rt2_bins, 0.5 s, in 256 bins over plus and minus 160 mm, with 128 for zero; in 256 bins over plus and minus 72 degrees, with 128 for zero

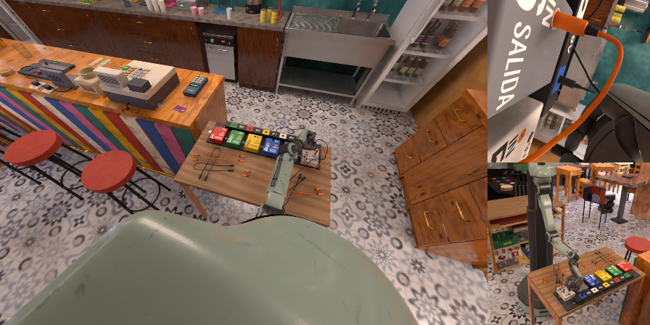R 816 83 101, 60 -72 -35, 76 65 -1, 0, tips 23 42 128, 25 67 131, 8 54 78, -13 51 69. Base. Head 38 57. Camera 86 43 817, 44 34 -83, 61 -79 0

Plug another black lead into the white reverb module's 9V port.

0 128 129 109 128 128 129 255 128 128 128 128 128 128 128 127 129 128 127 129 128 128 128 128 128
